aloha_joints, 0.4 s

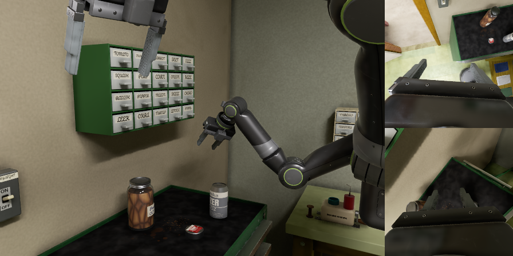R joints 59 -10 84 -22 -102 -131, 708 -80 284, 67 -15 -73, -52 -79 -32, 54. L joints 12 130 73 -47 87 -17, 423 564 550, 43 -4 -90, -12 -99 -1, 110. Torso joints 915. Camera 38 852 530, 61 -77 -16, -78 -62 0
[0.216, 2.267, 1.276, -0.818, 1.527, -0.292, 1.00, 1.035, -0.178, 1.475, -0.381, -1.775, -2.281, 0.49, 0.915]

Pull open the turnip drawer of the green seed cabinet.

[0.216, 2.267, 1.277, -0.818, 1.527, -0.292, 1.00, 1.162, -0.208, 1.382, -0.304, -1.719, -2.484, 0.49, 0.915]
